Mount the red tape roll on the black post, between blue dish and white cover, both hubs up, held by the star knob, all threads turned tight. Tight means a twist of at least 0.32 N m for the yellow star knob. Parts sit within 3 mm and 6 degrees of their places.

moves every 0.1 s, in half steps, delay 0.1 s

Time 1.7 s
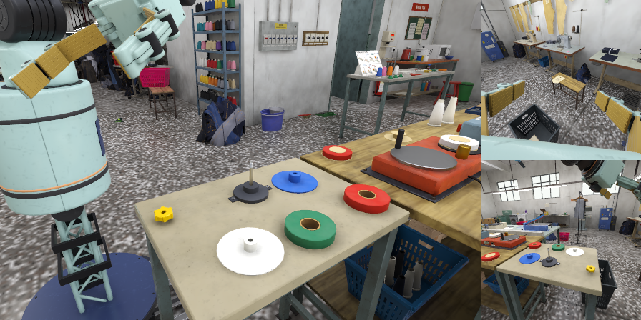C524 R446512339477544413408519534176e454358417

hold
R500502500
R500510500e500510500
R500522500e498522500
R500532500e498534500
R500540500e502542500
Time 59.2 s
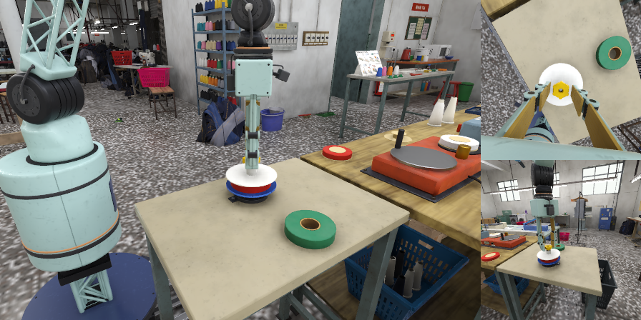C524 R507571419500600500501500400058e435395436

R500500500500438500500
R500500500500424500500
R500500500500418500500
R500500500500418500500
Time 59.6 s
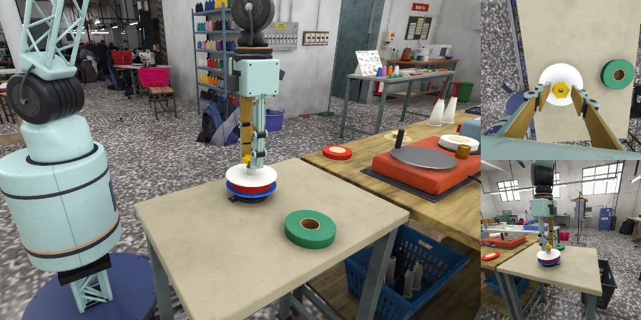C524 R507571419500600500542500409058e435395436

R500500500500416500500
R500500500500416500500
R500500500500416500500
R500500500500418500500
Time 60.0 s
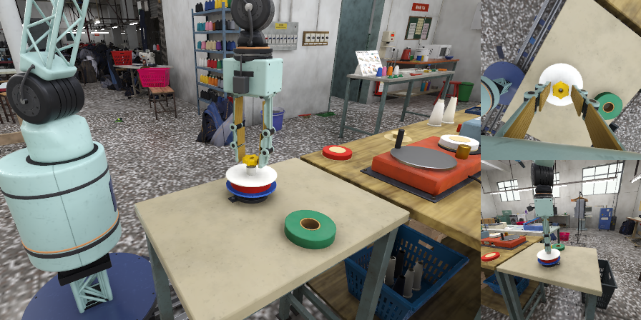C524 R507571419500600500587500451058e435395436

R500500500500418500500
R500500500500416500500
R500500500500416500500
R500500500500416500500
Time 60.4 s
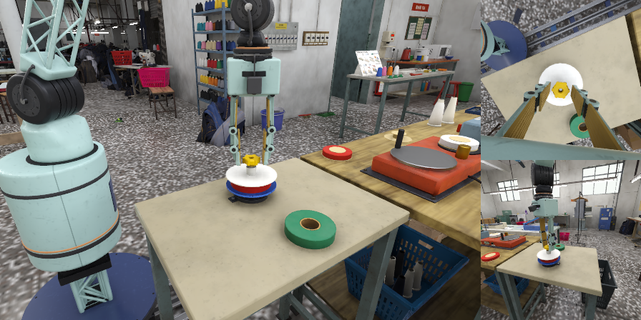C524 R507571419500600500599500511058e435395436

R500500500500418500500
R500500500500418500500
R500500500500416500500
R500500500500416500500
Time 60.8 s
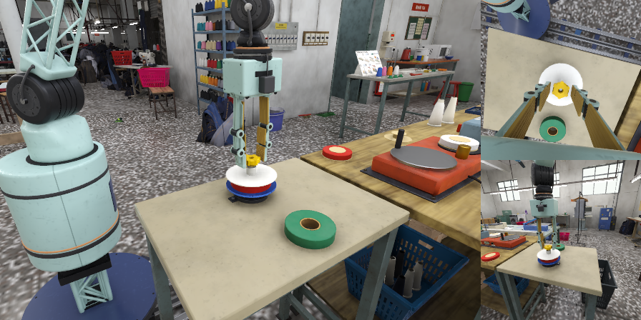C524 R507571419500600500574500567058e435395436

R500500500500418500500
R500500500500416500500
R500500500500416500500
R500500500498418500500
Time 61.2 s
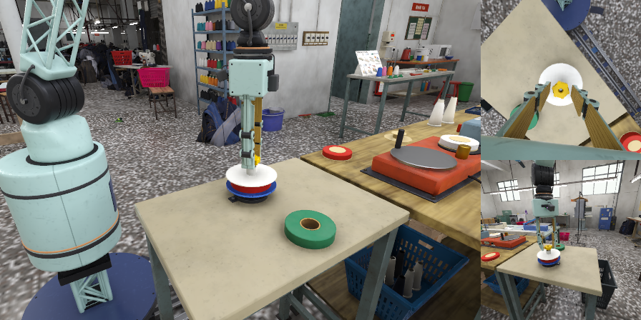C524 R507571419500600500521500598058e435395436

R500500500498418500500
R500500500500416500500
R500500498500416500500
R500500500500416500500
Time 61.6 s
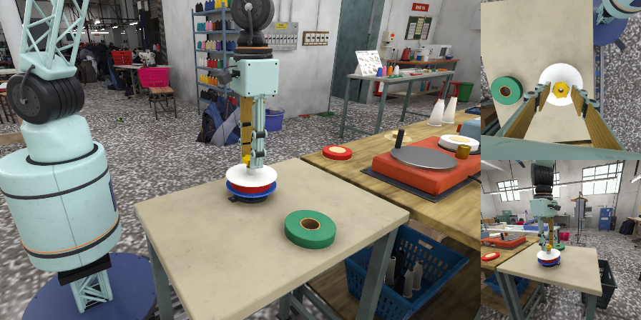C524 R507571419500600500460500592058e435395436

R500500500500418500500
R500500500500418500500
R500500500500416500500
R500500500500416500500
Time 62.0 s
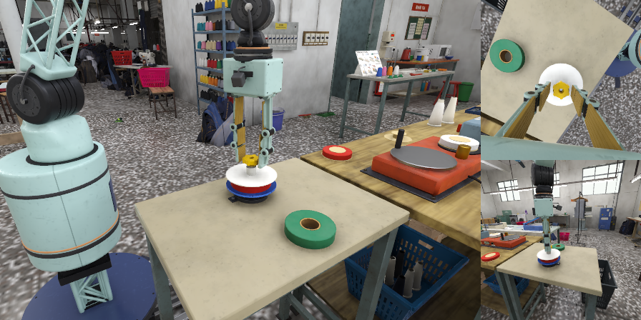C524 R507571419500600500414500551058e435395436

R500500500500418500500
R500500500500418500500
R500500500500418500500
R500500500500430500500
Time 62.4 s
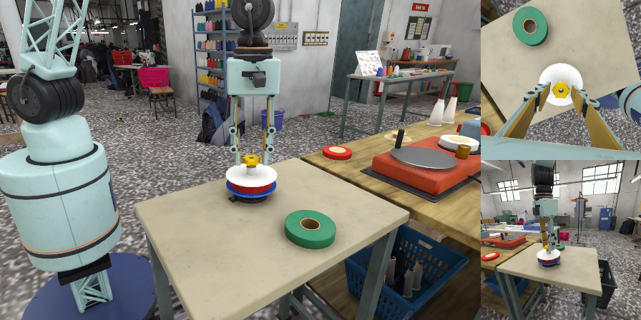C524 R507571419500600500400500492058e435395436

R500500500500448500479
R500500500500468500500
R500500500500484500500
R500500500500494500500
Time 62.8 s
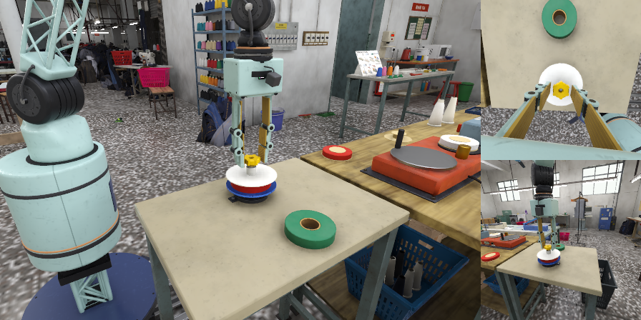C524 R507571419500600500412500453052e435395436

hold
hold
R500500500500500500492
hold
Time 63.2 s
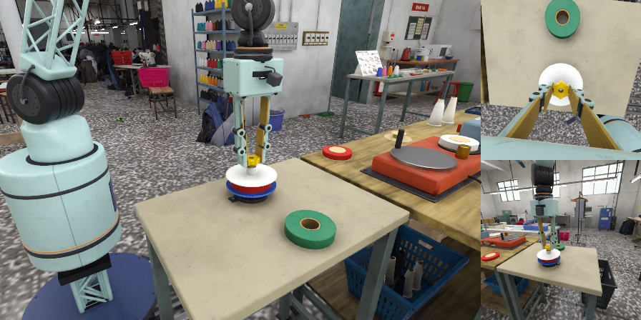C524 R507571419500600500413500450042e435395436

R500500500500500500504
hold
hold
R500500500500518500500
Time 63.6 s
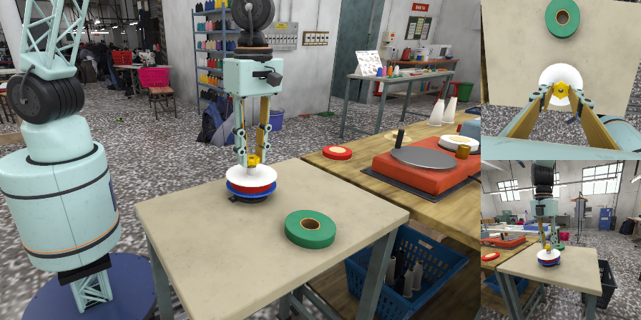C524 R507571419500600500413500450042e435395436

R500500500500538500500
R500500500500560500500
R500500500500574500500
R500500500500582500500
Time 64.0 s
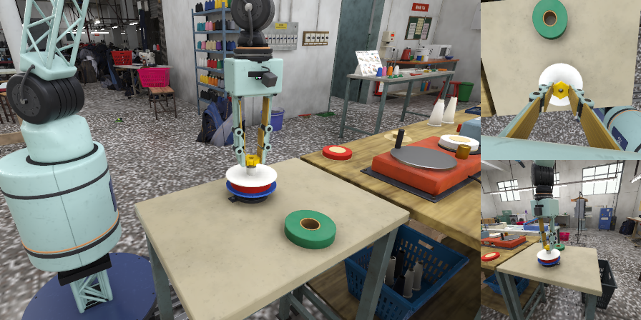C524 R507571419500600500403500474042e435395436

R502500500500584500500
R502500500500584500500
R502500500500584500500
R502500500500584500500
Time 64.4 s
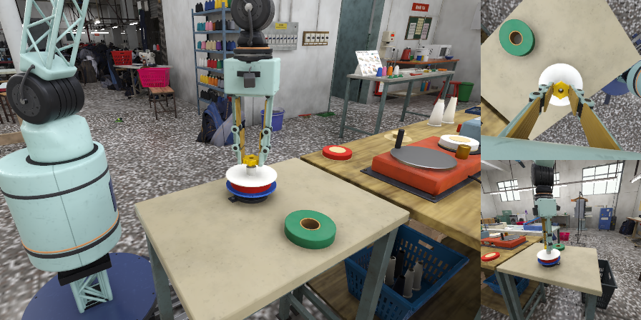C524 R507571419500600500406500535042e435395436

R502500500500584500500
R502500500500584500500
R502500500500582500500
R502500500500582500500
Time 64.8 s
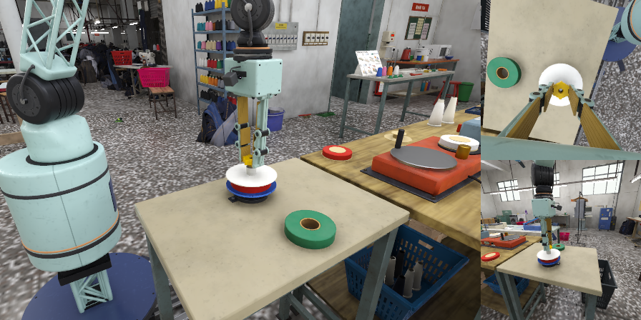C524 R507571419500600500445500583042e435395436

R502500500500584500500
R502500500500584500500
R502500500500584500500
R502500500500584500500
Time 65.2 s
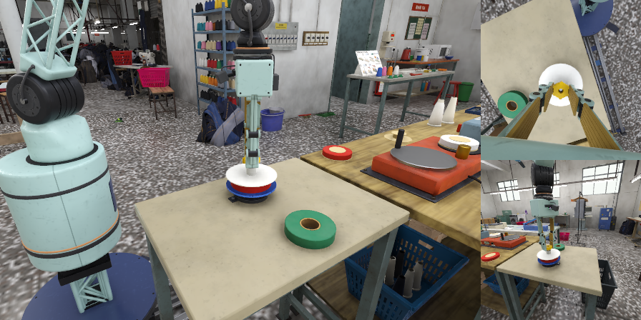C524 R507571419500600500503500600042e435395436

R502500500500584500500
R502500500500582500500
R502500500500582500500
R502500500500584500500
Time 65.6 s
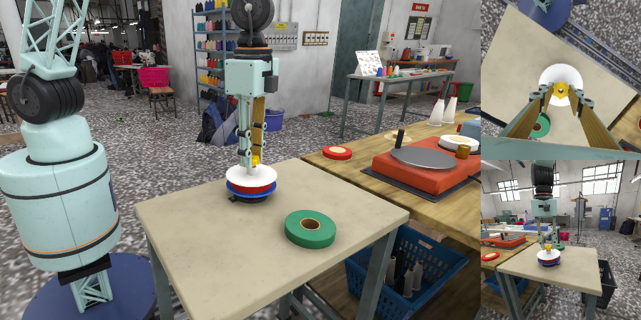C524 R507571419500600500561500579042e435395436

R502500498500584500500
R502500498500584500500
R502500498500584500500
R502500500500584500500
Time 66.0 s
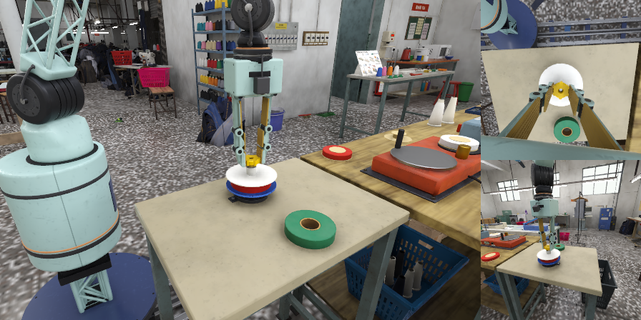C524 R507571419500600500596500529042e435395436

R502500498500584500500
R502500498500582500500
R502500498500582500500
R500500498500584500500
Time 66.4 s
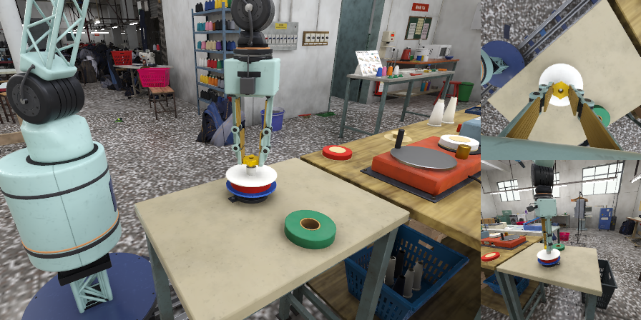C524 R507571419500600500595500468042e435395436

R500500498500584500500
R500500500500582500500
R500500500500584500500
R500500500500584500500
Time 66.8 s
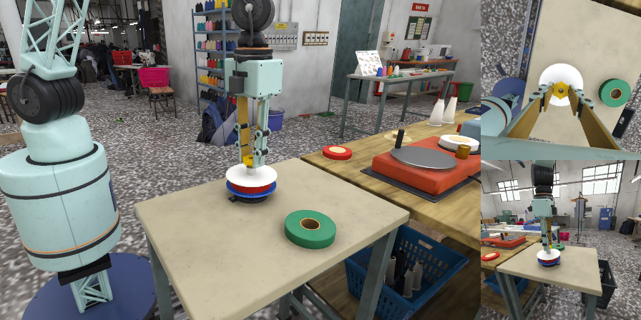C524 R507571419500600500558500419042e435395436

R500500498500574500500
R500500500500562500516
R500500500500542500500
R500500500500524500500
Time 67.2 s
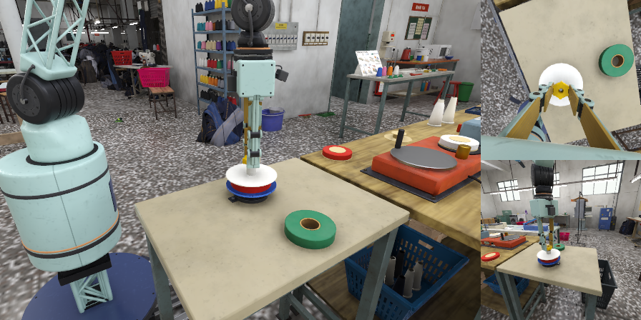C524 R507571419500600500507500400042e435395436

R500498500500508500500
R500500500500496500500
R500500500500484500500
R500500500500474500500
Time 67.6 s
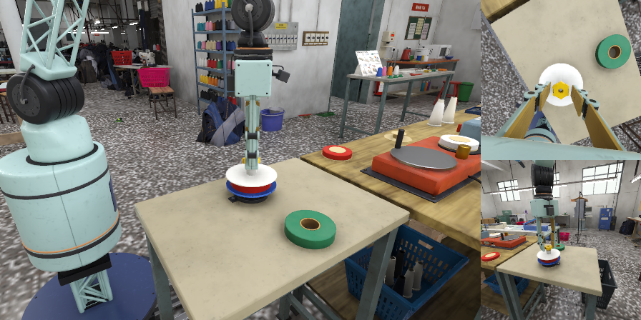C524 R507571419500600500497500400058e435395436

R500500500500456500500
R500500500500438500500
R500500500500426500500
R500500500500420500500
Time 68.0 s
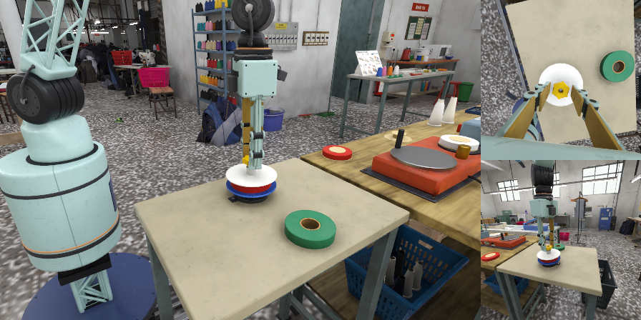C524 R507571419500600500528500404058e435395436

R500500500500418500500
R500500500500418500500
R500500500500418500500
R500500500500420500500
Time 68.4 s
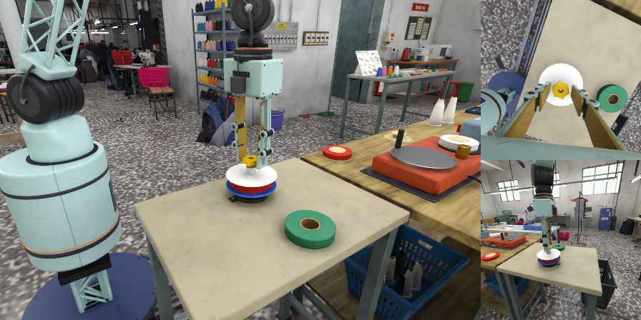C524 R507571419500600500578500437058e435395436

R500500500500420500500
R500500500500418500500
R500500500500418500500
R500500500500418500500
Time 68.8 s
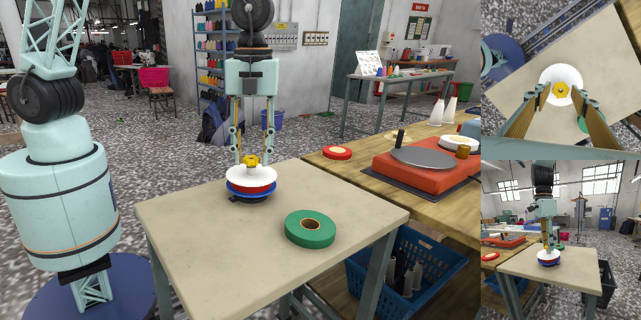C524 R507571419500600500600500492058e435395436

R500500500500420500500
R500500500500420500500
R500500500500420500500
R500500500500420500500
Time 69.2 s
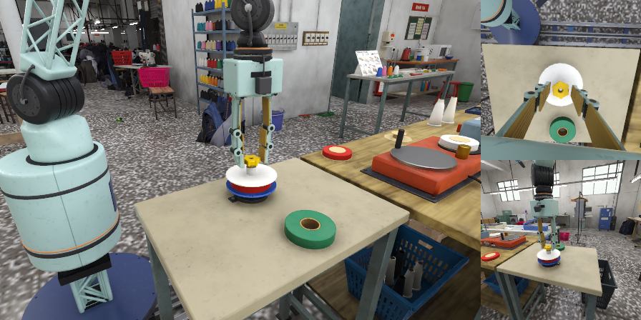C524 R507571419500600500586500551058e435395436

R500500500500418500500
R500500500500418500500
R500500500500418500500
R500500500500420500500
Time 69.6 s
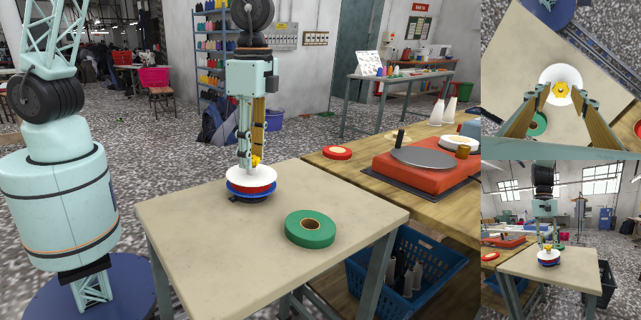C524 R507571419500600500542500591058e435395436

R500500500500420500500
R500500500498418500500
R500500500498418500500
R500500500500418500500
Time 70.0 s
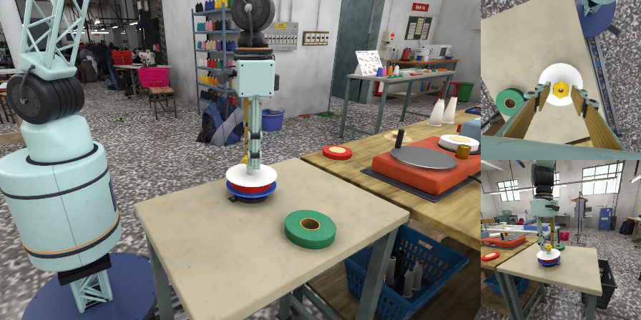C524 R507571419500600500483500598058e435395436

R500500498500420500500
R500500500500420500500
R500500500500418500500
R500500500500418500500
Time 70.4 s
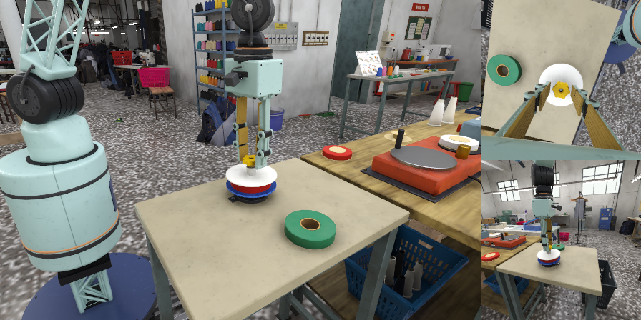C524 R507571419500600500430500571058e435395436

R500500500500420500500
R500500500500420500500
R500502500500420500500
R500500500500418500500
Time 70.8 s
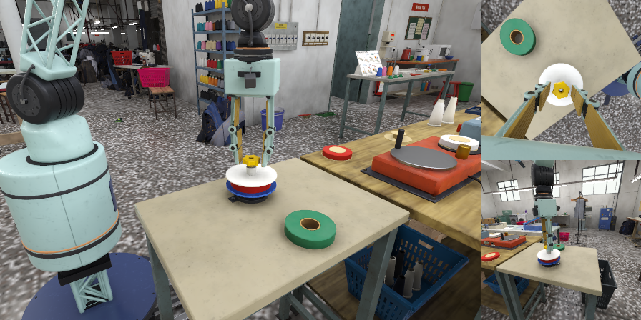C524 R507571419500600500402500518058e435395436

R500500500500418500500
R500500500500428500500
R500500500500446500479
R500500500500464500500
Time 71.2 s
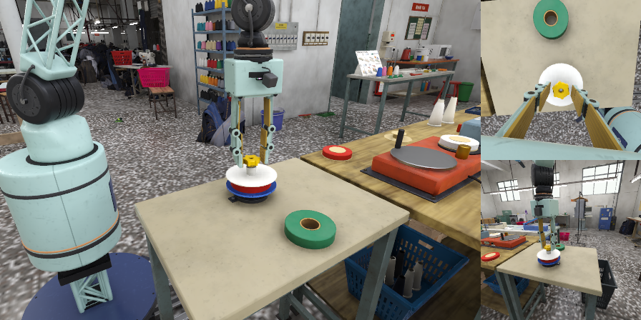C524 R507571419500600500408500461058e435395436

R500500500500482500500
R500500500500494500500
hold
hold
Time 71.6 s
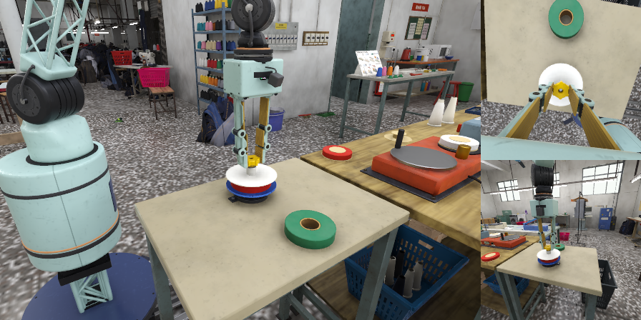C524 R507571419500600500416500445042e435395436

R500500500500500500493
R500500500500500500504
hold
hold
R500500500500518500500
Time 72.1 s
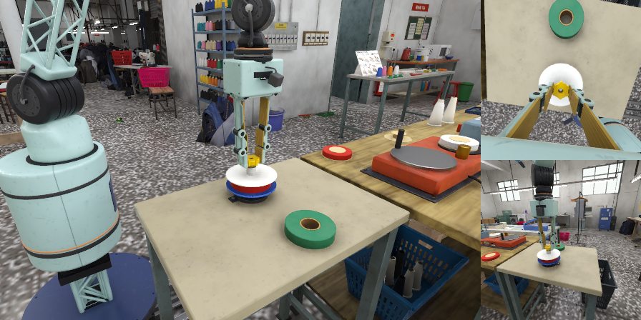C524 R507571419500600500416500445041e435395436

R500500500500538500500
R500500500500558500500
R500500500500572500500
R500500500500580500500
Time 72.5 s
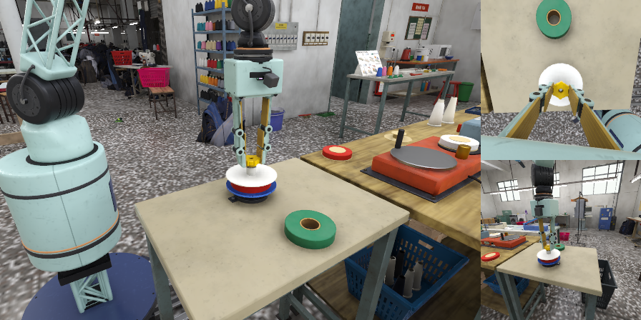C524 R507571419500600500405500468041e435395436

R502500500500582500500
R502500500500582500500
R502500500500580500500
R502500500500580500500
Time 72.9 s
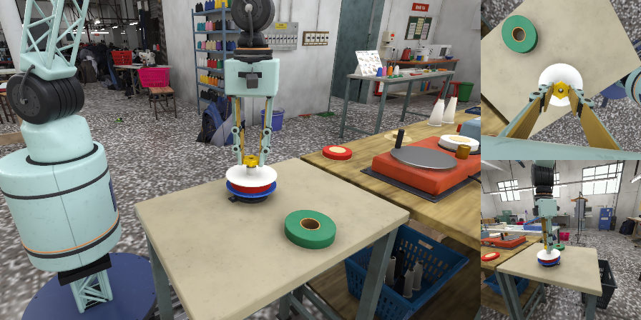C524 R507571419500600500404500528041e435395436

R502500500500582500500
R502500500500582500500
R502500500500582500500
R502500500500580500500
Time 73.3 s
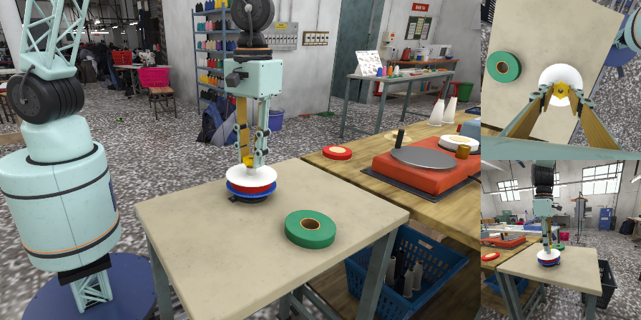C524 R507571419500600500437500577041e435395436

R502500500500580500500
R502500500500582500500
R502500500500582500500
R502500500500580500500
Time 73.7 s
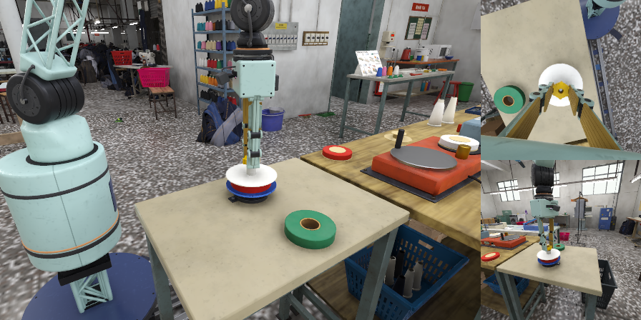C524 R507571419500600500492500600041e435395436

R502500500500580500500
R502500500500582500500
R502500500500582500500
R502500498500582500500
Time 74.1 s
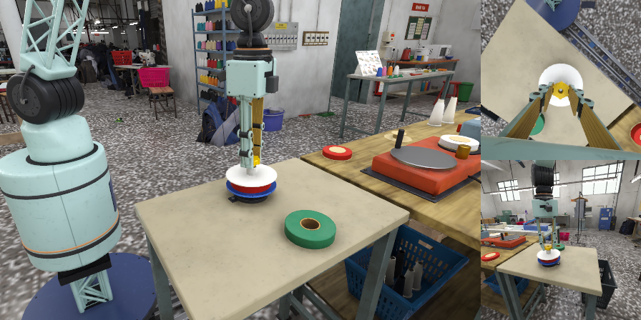C524 R507571419500600500550500587041e435395436

R502500498500580500500
R502500498500580500500
R502500498500582500500
R502500498500582500500
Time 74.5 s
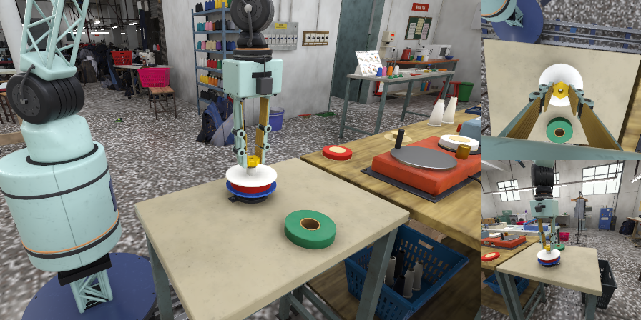C524 R507571419500600500590500543041e435395436

R502500498500580500500
R502500498500580500500
R502500498500582500500
R502500498500582500500
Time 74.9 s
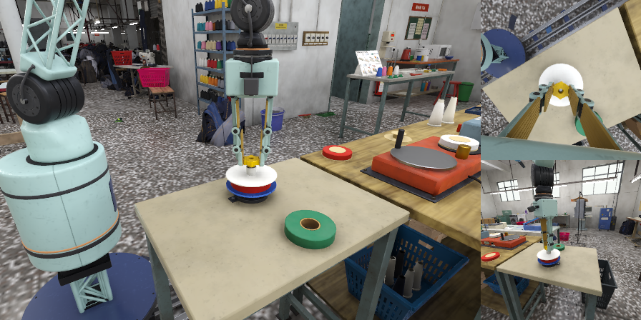C524 R507571419500600500599500484041e435395436

R500500498500580500500
R500500498500582500500
R500500498500582500500
R500500498500582500500
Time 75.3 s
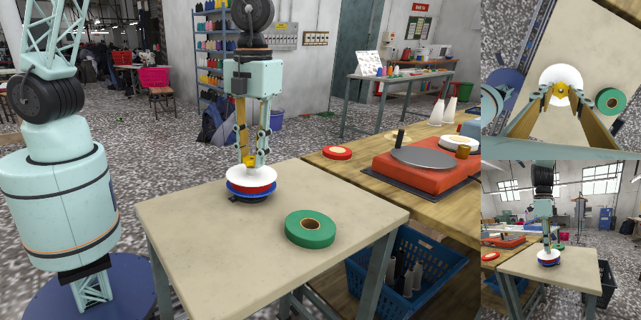C524 R507572419500600500572500430041e435395436

R500500498500580500500
R500500500500574500500
R500500500500564500516
R500500500500548500500
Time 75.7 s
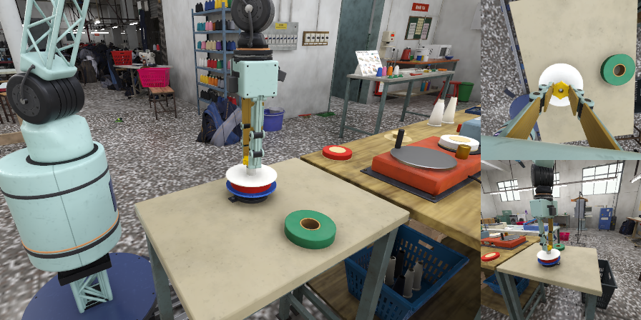C524 R507572419500600500521500402041e435395436

R500500500500528500500
hold
R500498500500498500500
R500500500500488500500
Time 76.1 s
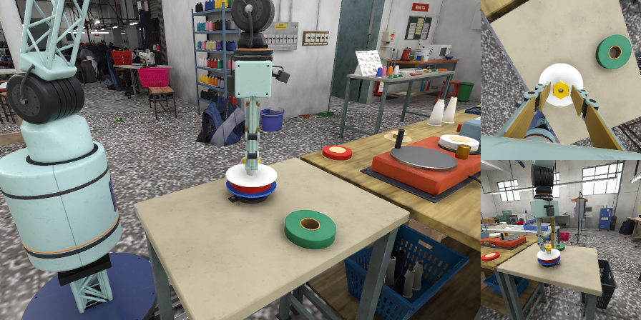C524 R507572419500600500497500400058e435395436

R500500500500478500500
R500500500500460500500
R500500500500440500500
R500500500500426500500
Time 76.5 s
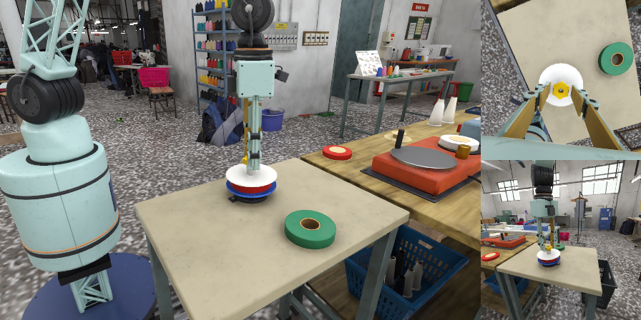C524 R507571419500600500514500401058e435395436

R500500500500420500500
R500500500500420500500
R500500500500420500500
R500502500500420500500
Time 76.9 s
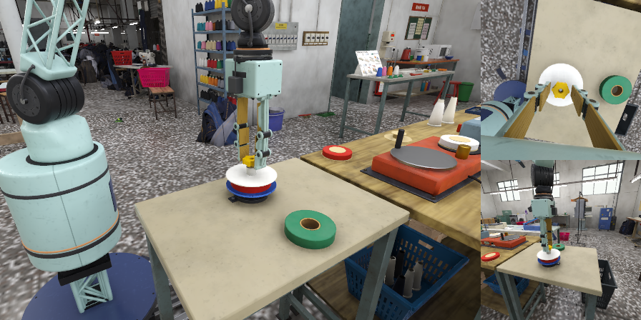C524 R507571419500600500565500424058e435395436

R500500500500418500500
R500500500500420500500
R500500500500420500500
R500500500500420500500
